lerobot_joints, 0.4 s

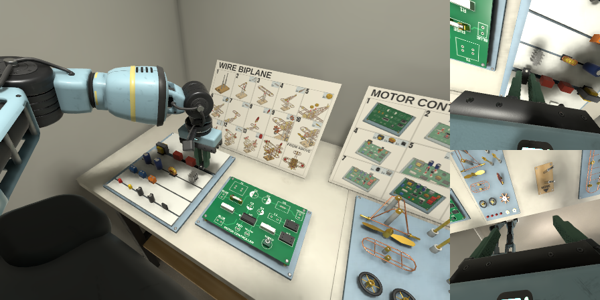R joints 11 128 28 104 128 -90 28, 413 -384 325, 0 0 -100, 0 -100 0, 110. L joints 124 54 -112 97 -86 75 47, 518 333 52, 1 0 -100, -11 99 0, 15. Torso joints 431. Base. Head 31 41. Camera 172 44 491, 64 39 -66, 52 -85 0
{"right_j1.pos": 11.0, "right_j2.pos": 127.8, "right_j3.pos": 27.6, "right_j4.pos": 104.0, "right_j5.pos": 128.2, "right_j6.pos": -90.4, "right_j7.pos": 27.7, "right_grip.pos": 100, "left_j1.pos": 124.1, "left_j2.pos": 54.3, "left_j3.pos": -112.1, "left_j4.pos": 96.9, "left_j5.pos": -85.8, "left_j6.pos": 75.3, "left_j7.pos": 47.3, "left_grip.pos": 13, "t1.pos": 431.2, "forward.pos": 0.0, "left.pos": 0.0, "turn_left.pos": 0.0, "pan.pos": 31.4, "tilt.pos": 41.3}

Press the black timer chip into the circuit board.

{"right_j1.pos": 11.2, "right_j2.pos": 127.9, "right_j3.pos": 27.6, "right_j4.pos": 104.0, "right_j5.pos": 128.3, "right_j6.pos": -90.5, "right_j7.pos": 27.8, "right_grip.pos": 100, "left_j1.pos": 125.2, "left_j2.pos": 49.5, "left_j3.pos": -111.3, "left_j4.pos": 106.5, "left_j5.pos": -86.6, "left_j6.pos": 75.4, "left_j7.pos": 24.9, "left_grip.pos": 7, "t1.pos": 430.5, "forward.pos": 0.0, "left.pos": 0.0, "turn_left.pos": 0.0, "pan.pos": 31.4, "tilt.pos": 41.3}
